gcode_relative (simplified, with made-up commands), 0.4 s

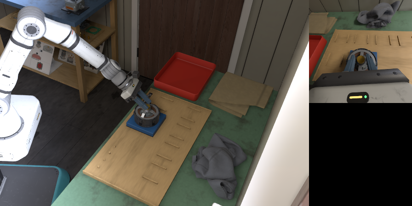R 691 72 129, 72 -21 -67, -28 -96 -1, 32. Base. Camera 683 -1056 1188, 3 73 -68, 100 1 5

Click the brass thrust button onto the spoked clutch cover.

G91 G1 X0.2 Y0.0 Z4.6
